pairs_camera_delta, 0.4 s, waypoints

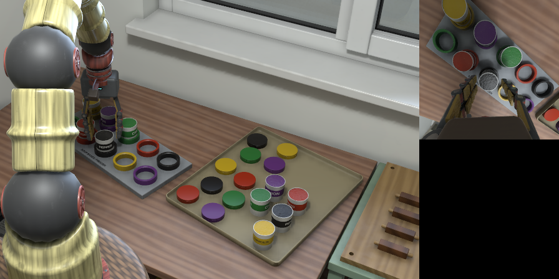R -286 -25 1725, -3 80 60, 100 3 1, 63. Base. Camera 1117, 2 -80 -60

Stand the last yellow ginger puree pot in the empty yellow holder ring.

position x=+63 y=+2 z=-60 rotation rx=-0.1 ry=+0.0 rz=+0.0 | base forward=+0 left=+0 turn_left=+0.0
